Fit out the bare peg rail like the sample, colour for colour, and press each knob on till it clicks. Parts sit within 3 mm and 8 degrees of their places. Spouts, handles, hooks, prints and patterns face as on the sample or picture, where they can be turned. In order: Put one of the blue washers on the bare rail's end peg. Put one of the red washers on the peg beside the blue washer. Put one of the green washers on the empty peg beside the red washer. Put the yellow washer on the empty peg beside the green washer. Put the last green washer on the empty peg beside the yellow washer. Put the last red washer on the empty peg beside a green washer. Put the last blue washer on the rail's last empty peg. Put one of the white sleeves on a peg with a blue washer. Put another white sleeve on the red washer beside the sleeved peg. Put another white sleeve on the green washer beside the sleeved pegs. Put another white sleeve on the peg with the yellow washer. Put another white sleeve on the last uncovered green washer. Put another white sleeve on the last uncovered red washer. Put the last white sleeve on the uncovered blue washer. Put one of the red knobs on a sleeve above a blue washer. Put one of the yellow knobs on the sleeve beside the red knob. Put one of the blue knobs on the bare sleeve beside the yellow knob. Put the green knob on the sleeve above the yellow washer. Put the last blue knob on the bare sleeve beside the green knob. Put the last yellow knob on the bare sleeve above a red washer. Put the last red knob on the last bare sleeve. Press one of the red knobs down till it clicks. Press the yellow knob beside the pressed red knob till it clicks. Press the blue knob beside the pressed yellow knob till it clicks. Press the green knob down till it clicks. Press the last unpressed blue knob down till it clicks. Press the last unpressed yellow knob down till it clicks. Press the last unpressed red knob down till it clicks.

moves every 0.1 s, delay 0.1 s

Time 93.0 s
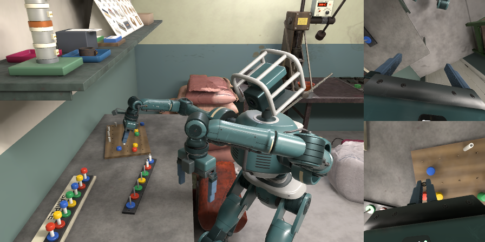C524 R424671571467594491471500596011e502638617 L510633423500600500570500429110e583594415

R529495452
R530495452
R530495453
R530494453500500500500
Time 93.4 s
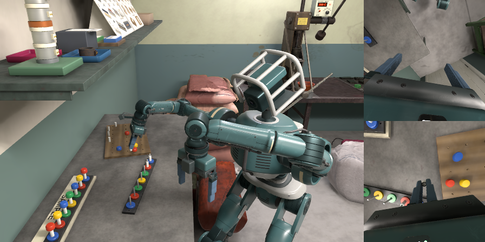C524 R437668551467594490471500596011e498638614 L510633423500600500570500429110e583594415

R529494453
R528495455
R527496457
R521500468
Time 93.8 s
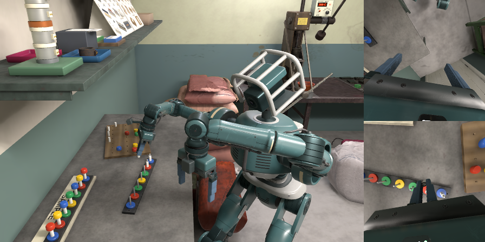C524 R450666531467594491471499596011e487635606 L510633423500600500570500429110e583594415

R511506482
R504508493
R501505498
hold
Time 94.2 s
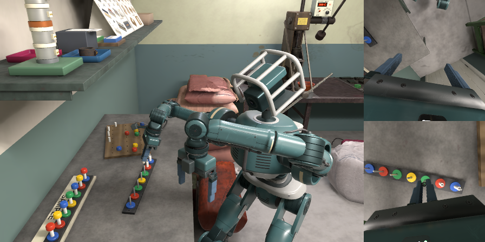C524 R456668522467594491472500596011e481634600 L510633423500600500570500429110e583594415

R500500500
hold
R500501500
R500504501
R500507501
R500508500
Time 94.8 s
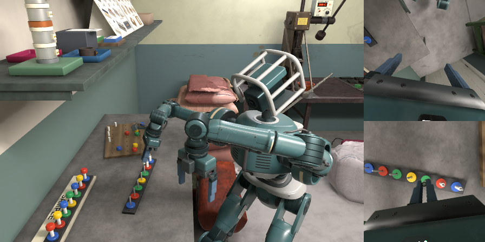C524 R456669522468594490471500596011e482635600 L510633423500600500570500429110e583594415

R500510500
R500513500
R500516500
R500519500
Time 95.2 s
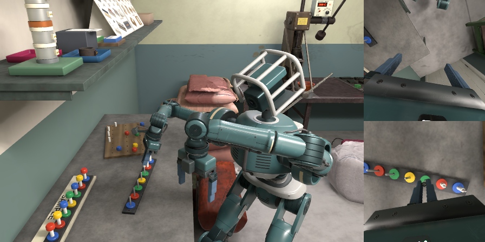C524 R456672522468594491471500596011e482635601 L510633423500600500570500429110e583594415

R500518500
R500513500
R500507500
hold
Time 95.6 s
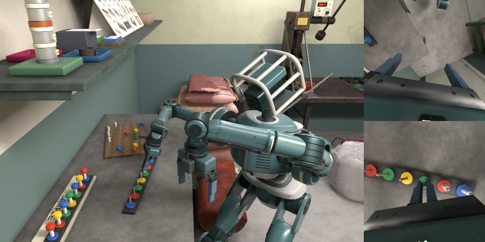C524 R456680522468594490472500596011e483636602 L510633423500600500570500429110e583594415

R500501500
hold
hold
R500500500500500500510
R500499500
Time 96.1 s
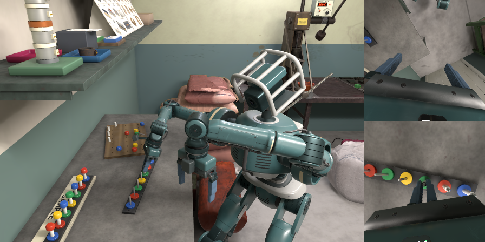C524 R456681522467594490472500596011e483636602 L510633423500600500570500429110e583594415

R500494500
R500487500
R499476502
R496467506
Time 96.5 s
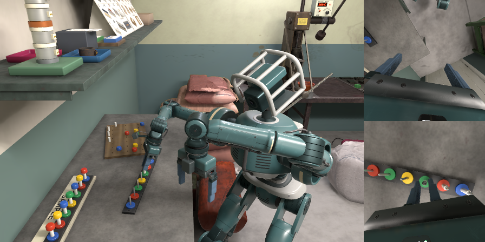C524 R456677523468594490471500596021e483635602 L510633423500600500570500429110e583594415

R487472518500501500500
R476483531
R471494539e522505521 Le500499500
R469500542500501500500e522507519
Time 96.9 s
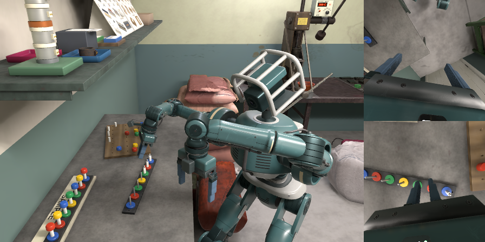C524 R448667532467594490472500596021e486635605 L510633423500600500570500429110e583594415

R468503542e520506516
R468504543e517504513
R469504543500501500500e514504509
R469503543
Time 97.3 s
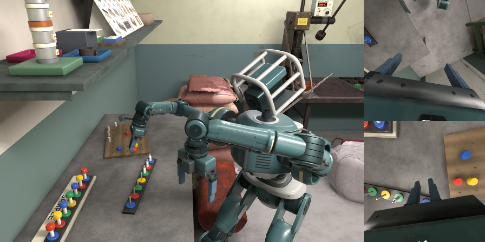C524 R436668547467594490473501596021e495637612 L510633423500600500570500429110e583594415

R468503542
R468503542501501500500
R469503542
R469503542
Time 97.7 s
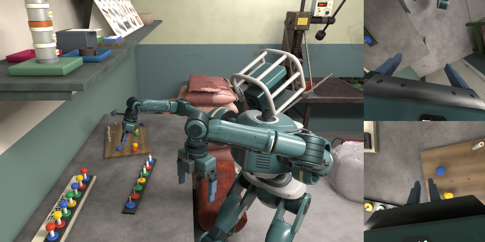C524 R421669568467594491474501597021e498638614 L510633423500600500570500429110e583594415

R468503542500501501500
R468503541
R469503541500501500500e486499489
R469503540e482499487
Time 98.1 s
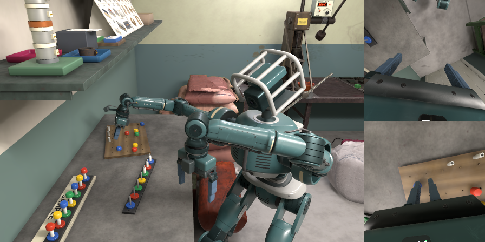C524 R407671586467594491475501597021e496637613 L510633423500600500570500429110e583594415

R471503537e481498484
R475504532
R484507520501501501500
R492510509
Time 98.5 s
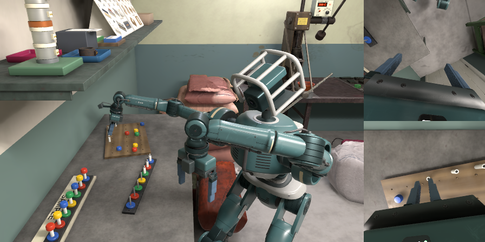C524 R395673602467594491476501597021e488636606 L510633423500600500570500429110e583594415

R497507502
hold
hold
hold
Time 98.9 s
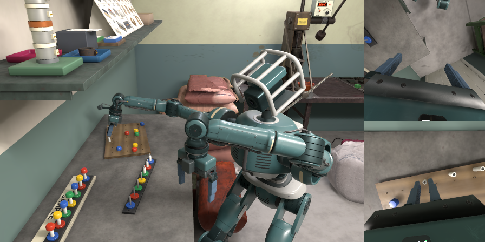C524 R394675603466594492477500597021e487636605 L510633423500600500570500429110e583594415

R500503500
R500507499
R500511499
R500514499
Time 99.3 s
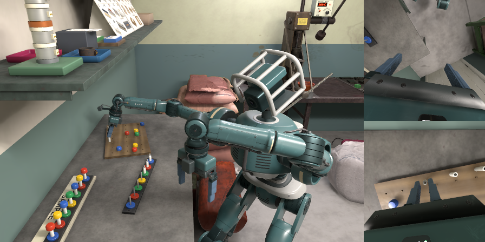C524 R394676603466594492477500597021e487636605 L510633423500600500570500429110e583594415

R500513500
R499508500
R500504500
hold
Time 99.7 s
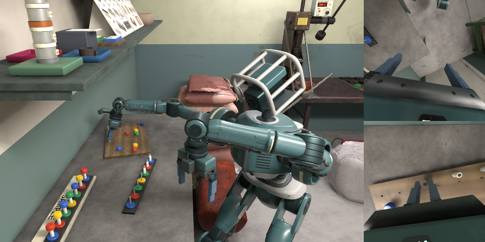C524 R394681603466594492477500597021e487636606 L510633423500600500570500429110e583594415

R500500500
R500499500500500499487
hold
R500500500500500500500
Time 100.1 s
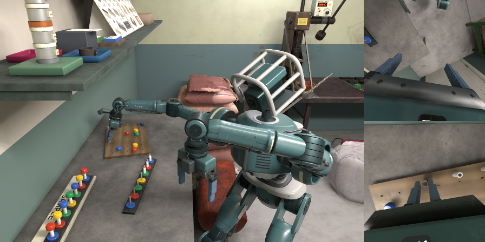C524 R394682603467594492477500597020e487636606 L510633423500600500570500429110e583594415

hold
R500499500
R500494499
R502488497
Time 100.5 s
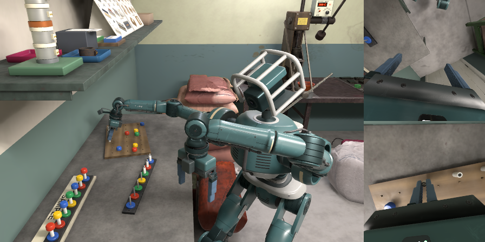C524 R394681603467594492477500597011e487636606 L510633423500600500570500429110e583594415

R509484486
R516484475
R522487464
R526492458e514504511 Le500499500
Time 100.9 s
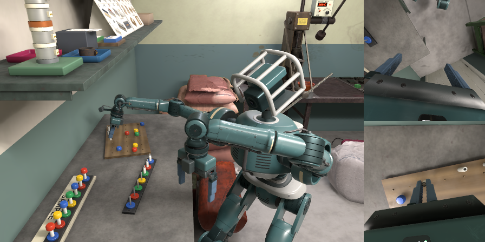C524 R399675595467594492477500597011e490636608 L510633423500600500570500429110e583594415

R528495455
R528496454
R528496454500500500500
R528495455
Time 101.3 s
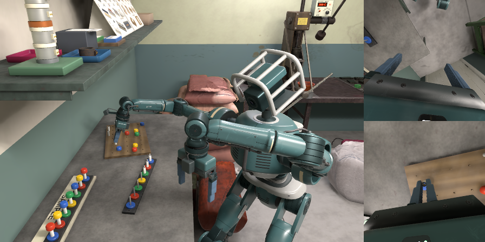C524 R410672578467594492477500597011e495637612 L510633423500600500570500429110e583594415

R528495455
R528495454
R528495453499500500500
R528495454
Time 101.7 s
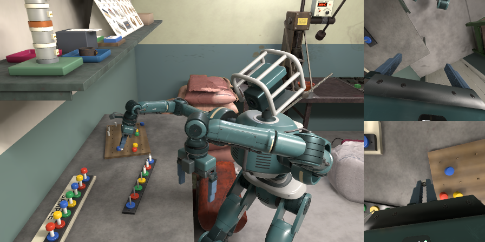C524 R424670556466594492477500597011e494636612 L510633423500600500570500429110e583594415

R528495455
R527495455
R528496454
R528495454
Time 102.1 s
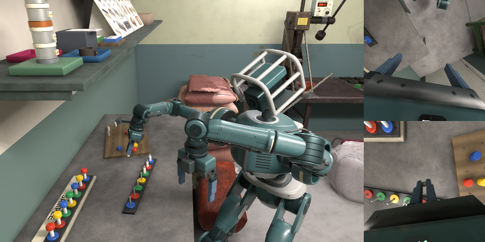C524 R436668537466594492477500597011e488635607 L510633423500600500570500429110e583594415

R528495454
R527495455e476494470
R526496458e478492468
R523498463e481493471
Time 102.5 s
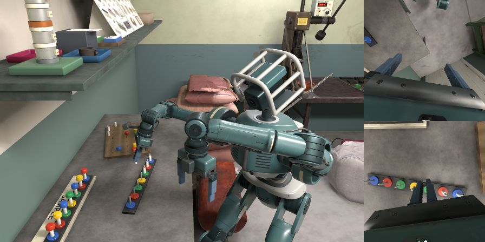C524 R448666517467594492477500597011e478634595 L510633423500600500570500429110e583593415

R515504476
R507508489
R502507497
hold
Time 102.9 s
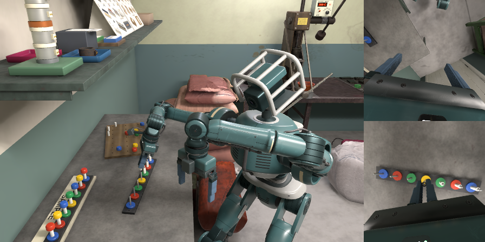C524 R454667509467594492477500597011e472632586 L510633423500600500570500429110e583594415

hold
hold
R500502500
R500505500500500501500
R500508500
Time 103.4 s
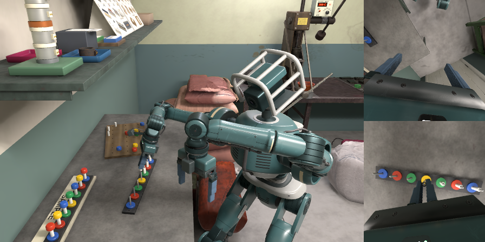C524 R454668509467594492477500597011e472632586 L510633423500600500570500429110e583594415

R500509501
R500511501
R500514500
R500519499
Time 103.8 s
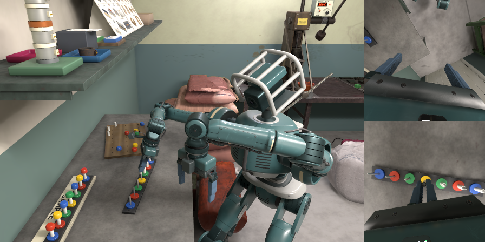C524 R454673509466594492477500597011e473633587 L510633423500600500570500429110e583594415

R500520500
R500515500
R500510500
hold
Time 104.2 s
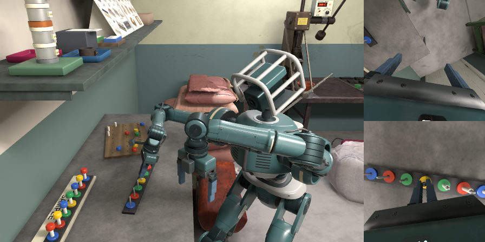C524 R454680509466594492477500597011e473635588 L510633423500600500570500429110e583594415

hold
hold
R500500499500500500510
hold
R500494500
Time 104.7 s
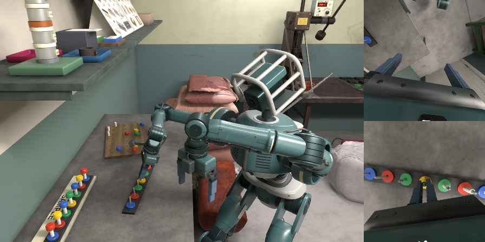C524 R454681509466594492477500597011e473635588 L510633423500600500570500429110e583594415

R499486501
R498473503
R496466508
R487472523499501501500
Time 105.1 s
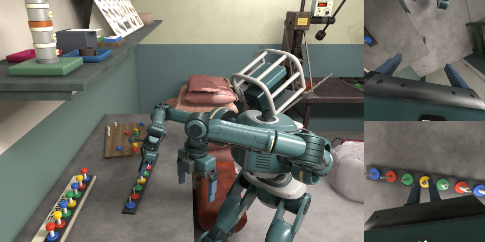C524 R454675509466594492477500597021e473634588 L510633423500600500570500429110e583594415

R478484538499502502500
R474495546499502503500
R473501547500501503500
R472503547500502503500
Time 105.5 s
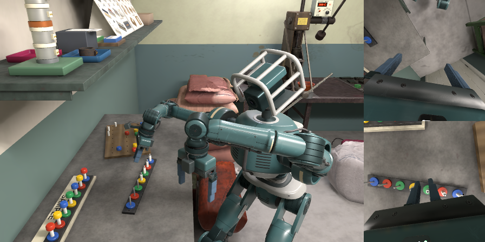C524 R445667523464593491479501598021e481634599 L510633423500600500570500429110e583594415

R472503547500502503500e527506527
R473502548500502503500e526508523 Le500502500
R473502548500502503500
R472502548499502503500
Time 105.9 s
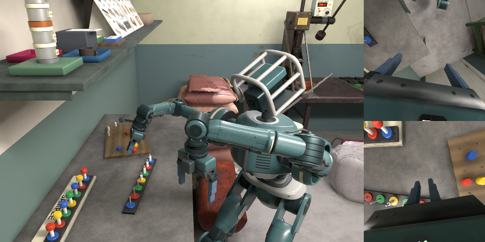C524 R435668541460591492481500598021e492637610 L510634423500600500570500429110e583594415

R472503549500502503500
R473503548500502504500e516504509
R473502547500502504500e512504507
R473502547499502503500e509503505
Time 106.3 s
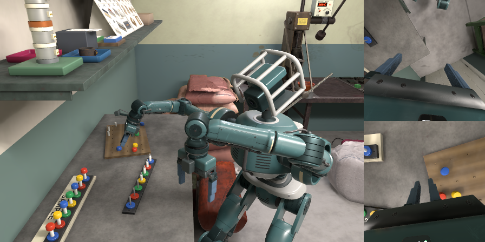C524 R421669564455589492484500599021e501638616 L510633423500600500570500429110e583594415

R473503547500502503500e506503503
R473503548500502503500
R473502548500502503500
R473502547500502504500
